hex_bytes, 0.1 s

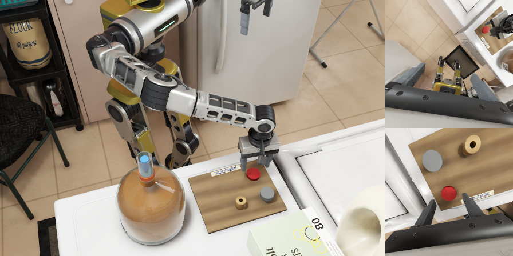R 183 1020 752, 0 100 0, -98 0 -19, 64. L 180 692 1034, 0 100 0, -63 0 -78, 110. Camera 1085, -1 75 66, 100 1 0

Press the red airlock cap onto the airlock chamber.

8008008008008008006BC800800800800800800000
